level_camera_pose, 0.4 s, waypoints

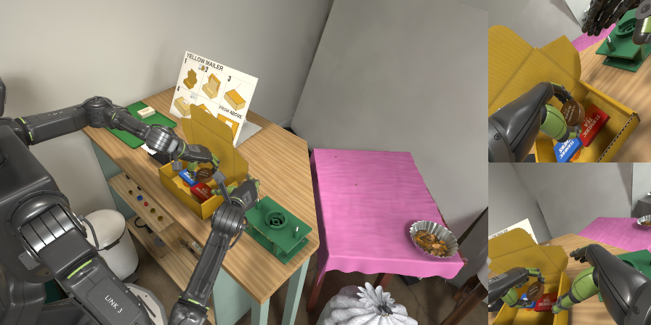R -36 703 688, -43 51 75, 87 0 50, 96, tips 15 -12 123, 21 106 124, 4 106 125, -13 107 122, -28 104 102. L -135 774 806, 5 99 9, -91 9 -41, 51, tips 15 -14 124, 24 -79 125, 6 -80 125, -10 -43 56, -22 -42 51. Base. Camera 883, 0 67 75, 100 0 0
R491676422457551575587500550096t500500500i500500500m500500500r500500500l500500500 L466693452505599509409509459051t500500500i500500500m500500500r500500500l500500500 B500500500

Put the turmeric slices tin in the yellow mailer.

L466695452505599509409509459036t500485498i498508499m500509498
